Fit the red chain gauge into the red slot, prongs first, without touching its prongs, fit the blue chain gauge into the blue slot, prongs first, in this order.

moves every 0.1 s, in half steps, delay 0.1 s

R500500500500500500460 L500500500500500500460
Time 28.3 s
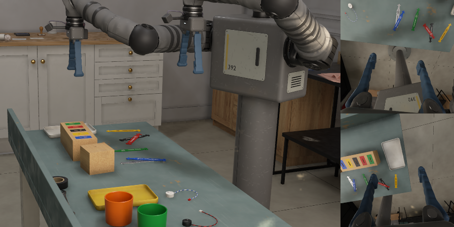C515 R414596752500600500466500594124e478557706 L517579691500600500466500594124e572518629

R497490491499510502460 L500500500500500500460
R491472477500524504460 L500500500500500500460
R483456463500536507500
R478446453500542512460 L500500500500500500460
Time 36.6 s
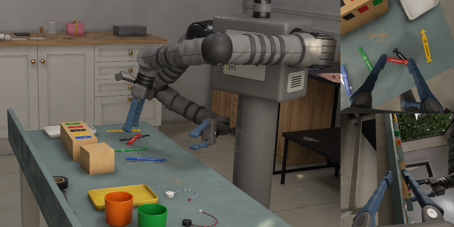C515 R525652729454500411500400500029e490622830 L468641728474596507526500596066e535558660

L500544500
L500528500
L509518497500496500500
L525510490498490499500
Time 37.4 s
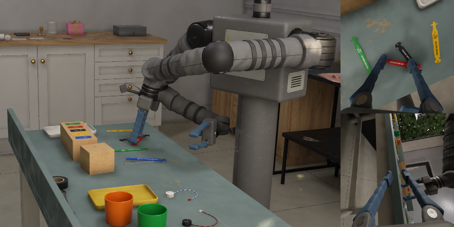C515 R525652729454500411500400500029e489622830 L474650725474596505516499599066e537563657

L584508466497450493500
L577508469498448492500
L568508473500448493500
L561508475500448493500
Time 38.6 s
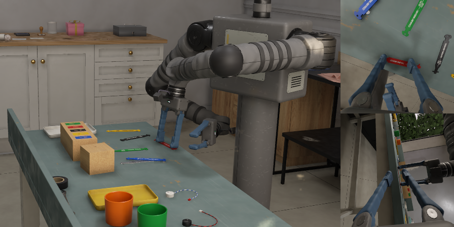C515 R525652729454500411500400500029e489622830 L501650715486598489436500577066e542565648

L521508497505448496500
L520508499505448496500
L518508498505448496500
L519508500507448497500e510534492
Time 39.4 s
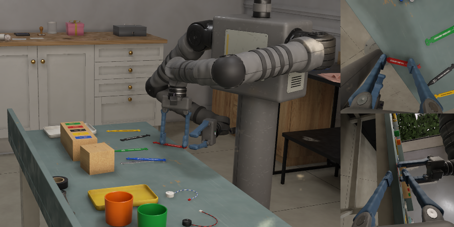C515 R525652729454500411500400500029e490622830 L507650714497599490404500528066e543572646

L524508499506452499500e515532488
L524508499503460499500e515528488
L520508499503472499500
hold
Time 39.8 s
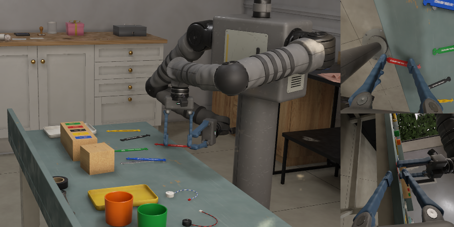C515 R525652729454500411500400500029e489622830 L511651714499600493400499500066e546577643

L508508498
hold
hold
L506490499
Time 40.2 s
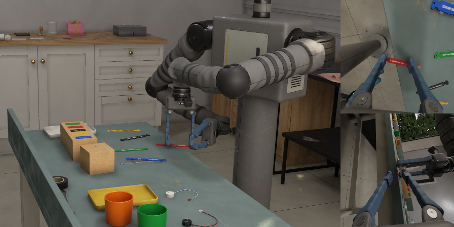C515 R525652729454500411500400500029e489622830 L512651714500600494400499495066e547578643

L503470495
L486446474500502500500
L468432450
L452438424503504499500
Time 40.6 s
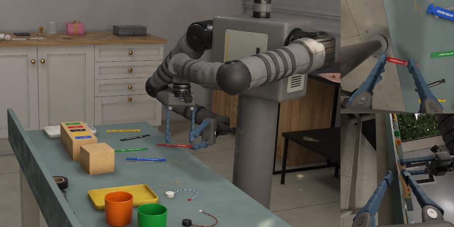C515 R525652729454500411500400500029e489622830 L511645712500600494400500496066e547575642

L441450407504504500500e533462452
L435464398504506500500e536472452
L433474394504506500500e533478460
L432484392504506500500e529480466
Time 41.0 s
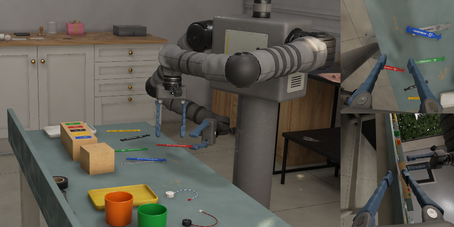C515 R525652729454500411500400500029e490622830 L502637697500600496400500498066e551568634

L435492394e525486473
L441502407504504500500
L452512424504504500500
L467518448503504499500
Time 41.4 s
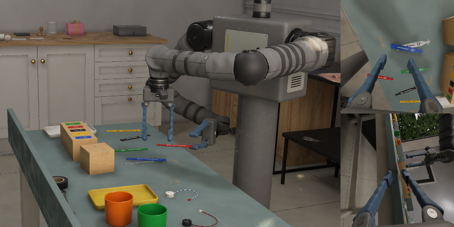C515 R525652729454500411500400500029e490622830 L491636681500600499400500501066e556565629

L480520468502504501500
L491514485
hold
hold
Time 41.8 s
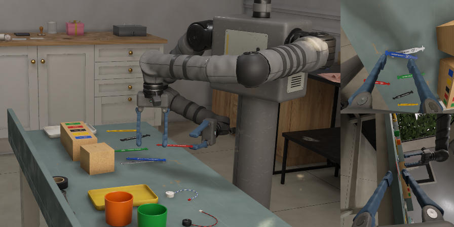C515 R525652729454500411500400500029e490622830 L488639675500600500400500503066e557567629

hold
hold
R495500485500502500500 L500530500
R489500469500506500500 L499558502
R481500452500508500500 L500568500
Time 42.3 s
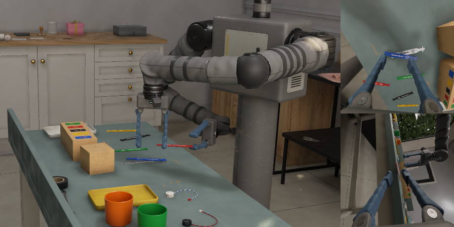C515 R524652728454500411500400500029e490623830 L488641675500600500400500503066e557567628

R477500444501508498500 L500556500
R473500442501508498500 L500538500
R471500445501508498500 L503524499
R475500458500508500500 L517512496500494500500
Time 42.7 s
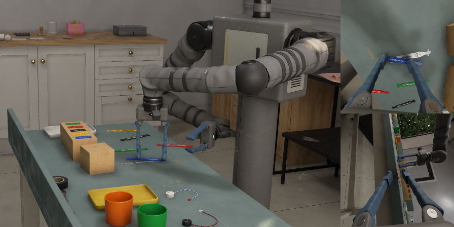C515 R521652719449500414500400500029e490627825 L488650675500600500400500503066e557573629

R481500471500508500470 L534510491500486500500
R489500483 L564510486500472500500e549522461
L585510483500462500500
L601510484500456500500
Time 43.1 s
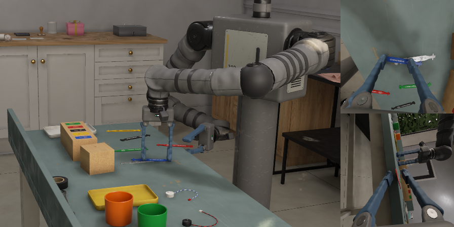C515 R518652714446500416500400500020e491630821 L494650674499600500400499493066e560574627

L607510486501454498500
L608510491501456498500
L609510497500458496500
L610510502499462497500
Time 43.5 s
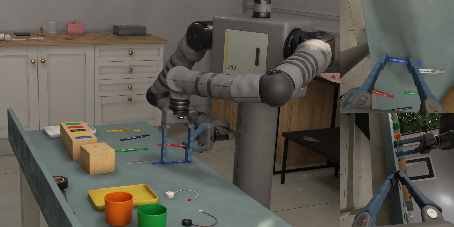C515 R518652714446500416500400500001e491630821 L510651672499600500405499469066e573578618

L607508505499466497500
L595508504500476500500
L576508504e550518482
L548508503
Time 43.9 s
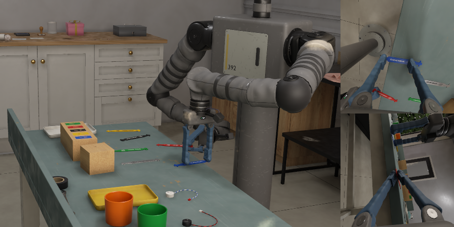C515 R518652714446500416500400500001e491630821 L526651672499600500412499453066e583580613

L527508503
L512508500
hold
hold
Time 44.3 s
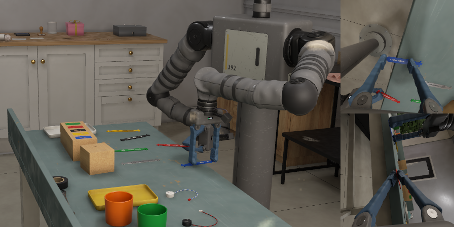C515 R518652714446500416500400500001e491630821 L530651673499600500412499452066e588581611

R502478494502496508500 L506492502
R501456487502492516500 L506474502502498497490
R495440475504486527500 L503464499508490498490
R488438466506480535500 L500460500516480501464
R486440460507476540500 L503464499525470502500
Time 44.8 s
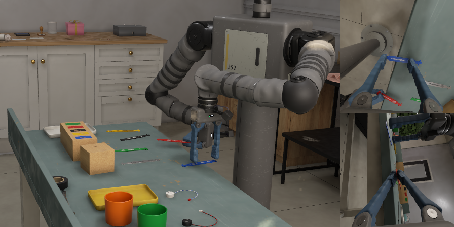C515 R518646712449497414507400499001e489628822 L531648673500600501413500450066e588580611

R487442458506476542500 L506466502531464503500
R487446458506476542500 L509468501533462505500
R487448458505476544500 L513470499533462505500
R485448457505476544500 L516474498534464506500
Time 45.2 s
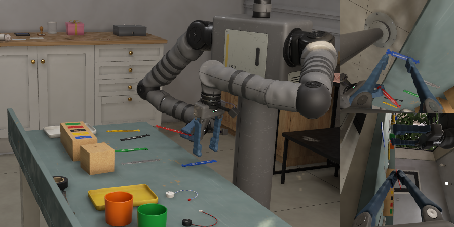C515 R515637706462491408530405497001e480622820 L532642673496599517424508436047e598583608

R485450457507476545500 L519478496536464504500
R483452456507476545500 L523482494537464505500
R483456456507476545500 L526488493537464505500
R481456459508476543500 L528492494537466505500
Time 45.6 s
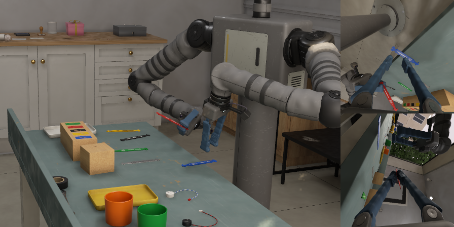C515 R513628698478486403553416500001e470614818 L535638673488593534438520424030e613589608

R482456462508478543500 L528498494537466505500
R478460467508478543500 L526502493537466505500
R478464471509480544500 L527508491537466505500
R473476475507480545500 L526512493537468505500
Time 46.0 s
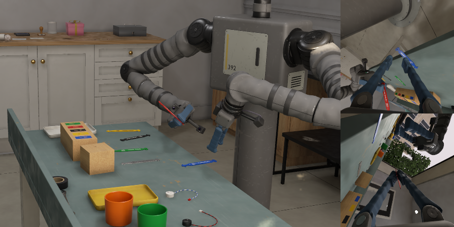C515 R510621692495487401573431505001e463604818 L539637672477584550453535419030e631595610

R469486475507482545500 L523514494539468506500
R463498476504482545500 L520518494539468506500
R461506475504482545500 L518520495539468506500
R460512477506484547500 L517522496540468504500
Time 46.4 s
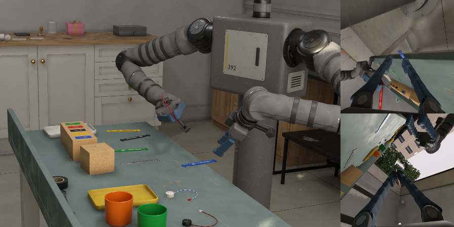C515 R505618687508491401587452512001e458594818 L543639671465571561467552421030e648597615

R458518477506484547500 L514524497540468504500
R458520477507486548500 L511526498540468504500
R456522479508486546500 L507528497540468504500
R458522477510486547500 L503528499541470503500
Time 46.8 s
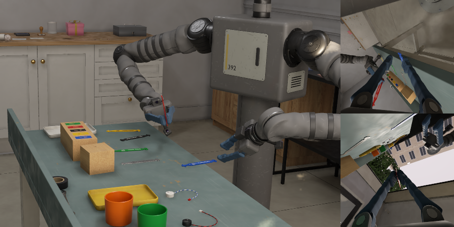C515 R498621683519498402595476519001e456589818 L546643670451555568479568430030e660598621

R455522478510486547500 L500528500541470503500
R456520479512488548500 L497524501541470503500e533536545
R455520481513488546500 L496522502541470503500e529540547
R456518483513490546500e481462481 L494520501541472503500
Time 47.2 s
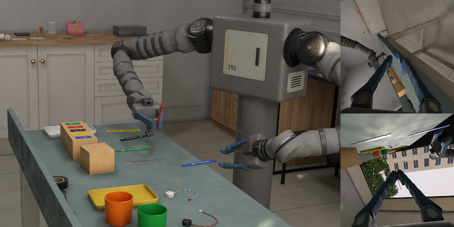C515 R491624680527509404596501527001e453584816 L546647670439537569488583445030e667602627

R456516483516490546500e479454477 L494518501542472501500
R457512486516492546500e481454478 L494514501542472501500
R457508489516492546500 L496512500543472499500
R458506492517492547500 L496510500543472499500
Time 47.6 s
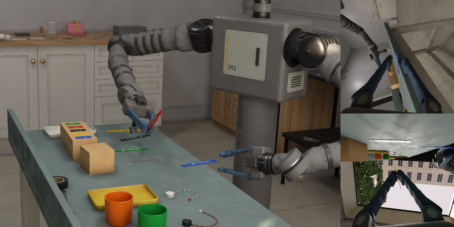C515 R484627677528524407591524533001e450578812 L545650671427520566495594465030e671609635

R458504494517492547500e499494502 L496508500543472499500
R456500498517494547500e501496503 L496504500542474498500
R454496501518494545500e499490502 L497502498537478498500
R450492503518494545500 L498500499525484497500
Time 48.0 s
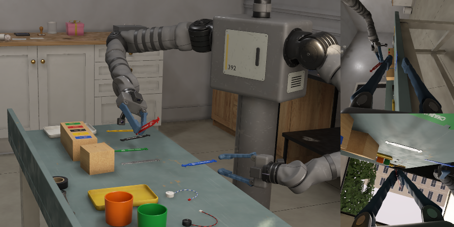C515 R478628676524539411580544541001e449575812 L544652671418506557499599489030e674615644

R451488506520492546500
R450486511521492545500
R449482512521492545500
R450480515521492545500
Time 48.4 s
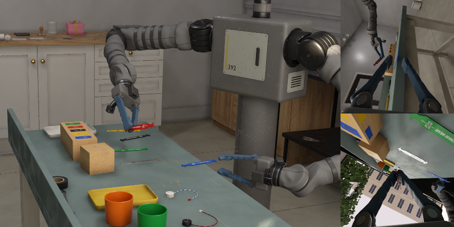C515 R470626677515554417565558549001e449571811 L544652670414500551500600500030e676617648

R448478518521490545500
R448474521521490545500
R447472523522490543500
R446470525522492543500
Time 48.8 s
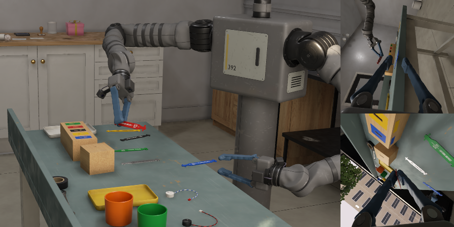C515 R460622680502567425543567561001e448565810 L544652670414500551500600500030e676617648

R445470526522492543500
R447470527522492543500
R447468530524490544500
R447466530524492544500
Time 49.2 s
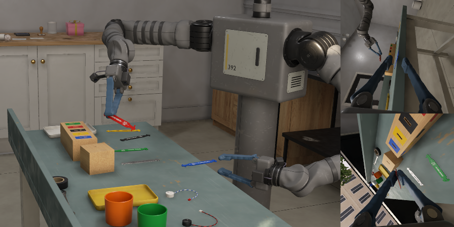C515 R452618684490574433526567570001e447563810 L544652671414500551500600500030e676617648

R449466531524492544500
R450466532524492544500
R449466534524492544500e499474494
R449466534524494544500
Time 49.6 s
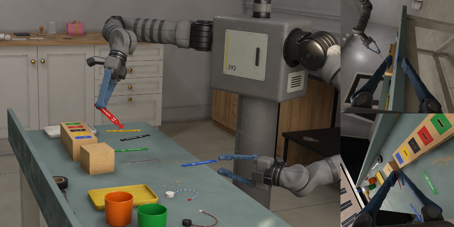C515 R444612689474577442506561579001e447559809 L544652671414500551500600500030e676617648

R449466534524494544500
R451468535524496544500
R454470534524496544500
R454474534524496544500
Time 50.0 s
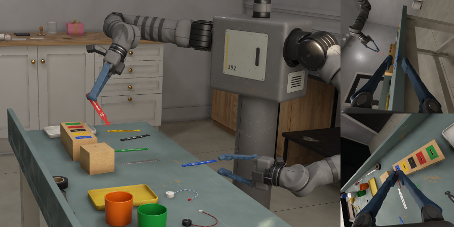C515 R435607694457576451488549586001e447556808 L544652671414500551500600500030e676617648

R457478534525496542500
R460482532525496542500
R462484530525496542500
R465490528525496542500
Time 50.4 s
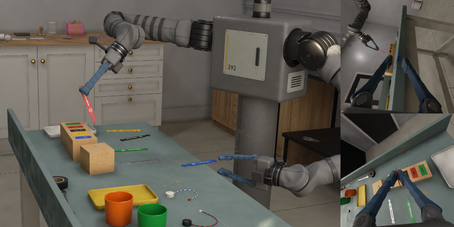C515 R428603700440569460476532591001e447555807 L544652671414500551500600500030e676617648

R469496525527496543500
R474498521527496543500e494504480
R479500517524496540500e494504480
R485500512516496530500
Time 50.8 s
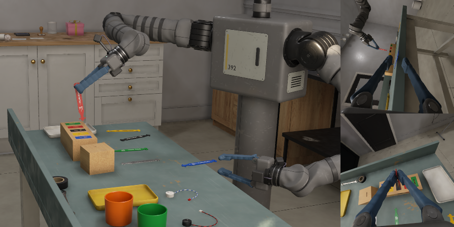C515 R423602704426558467468511594001e446556805 L544652671414500551500600500030e676617648

hold
hold
hold
hold
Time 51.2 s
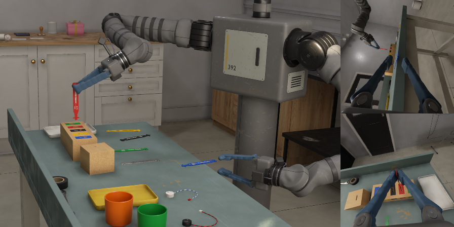C515 R421602706419550470465500594001e445556803 L544652671414500551500600500030e676617648

R497514501502500501500
R497526501
R497534501
R500532500
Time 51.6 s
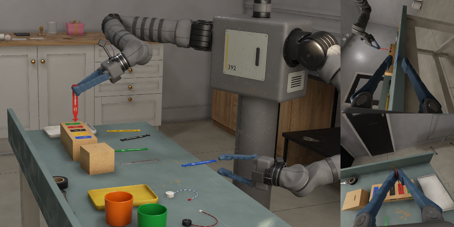C515 R420604706419550470465500594001e445557803 L544652671414500551500600500030e676617648

R500524500
R500520500
R500520500
R500520500
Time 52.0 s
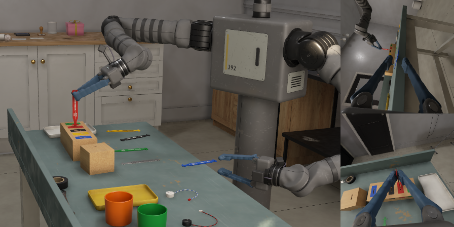C515 R420608706419550470465499594001e445559802 L544652671414500551500600500030e676617648

R500516500
hold
hold
hold
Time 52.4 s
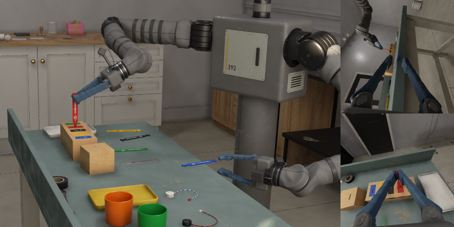C515 R420611706419550470465500594001e445560802 L544652671414500551500600500030e676617648

hold
R500516500
R500532500
R500546500e498512489
R500550500
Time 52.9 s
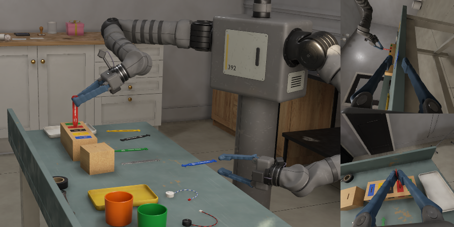C515 R420614706419550470465499594001e445561802 L544652671414500551500600500030e676617648

R500546500
R502540501
R500532500501500498500
R500524500
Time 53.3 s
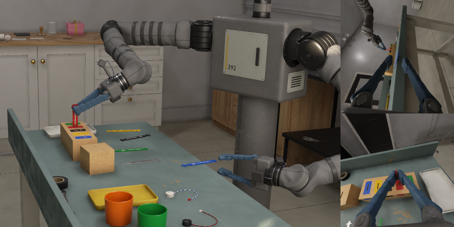C515 R420621706419550470465499594001e444564800 L544652671414500551500600500030e676617648

R500514500
hold
hold
R502504501500500500516
hold
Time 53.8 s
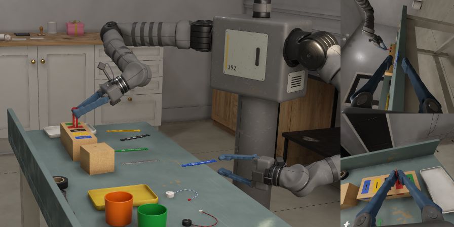C515 R420623706419550470465499594001e444565799 L544652671414500551500600500030e676617648

hold
hold
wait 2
R502496501 L496500502
R514472504 L476500515
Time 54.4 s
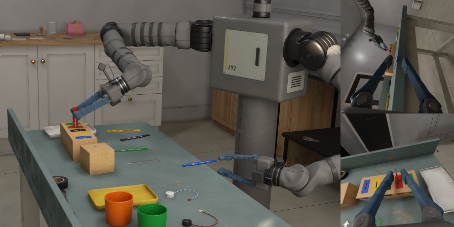C515 R421624706419550470465499594022e444565799 L544652671414500551500600500030e676617648

R524446511 L454500527
R523422515 L445500533
R509412523500498500500e510464540 L453500529500500500470
R482416546500492500500 L471500519
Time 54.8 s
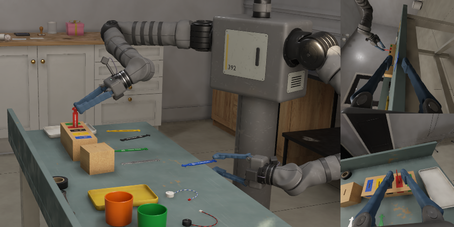C515 R423617707419550470465499594022e445563801 L538652674414500551500600500030e672621648

R460428572500482500538
R445450596500474500500
R444468602500468500500
R453482584499468502500
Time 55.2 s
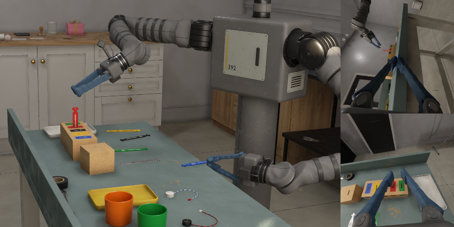C515 R419605717422551464458499591022e453560821 L535652676414500551500600500001e669623648

R466490564499470502500
R482494536499478502500
hold
hold
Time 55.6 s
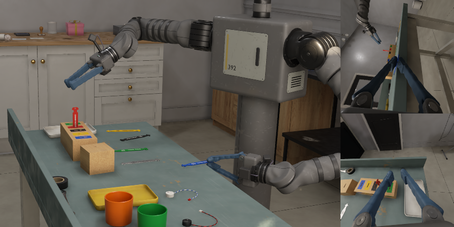C515 R412603729429551452444499583025e468563843 L535652676414500551500600500001e669623648

R499502502
hold
hold
hold
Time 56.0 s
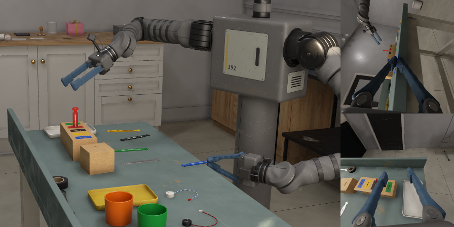C515 R412603730429550450442499581060e470563845 L535652676414500551500600500001e669623648

R500500500
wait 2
L497478501
L493456500503500499500
L482430502514498497500
L469416504527494496500
